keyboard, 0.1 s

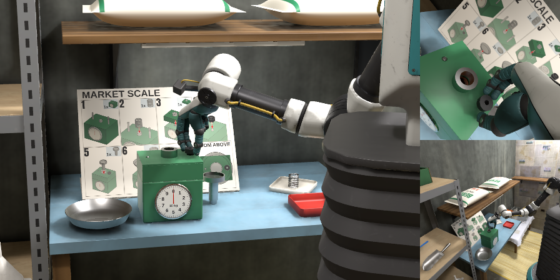R -40 452 1638, 0 100 -1, -54 1 84, 30, tips 16 24 124, 23 69 125, 5 68 124, -10 41 58, -22 40 53. Base. Camera 620, 0 26 97, 100 -1 0

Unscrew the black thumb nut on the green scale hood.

> a1 s1 e13 z3 middle 1 1 0
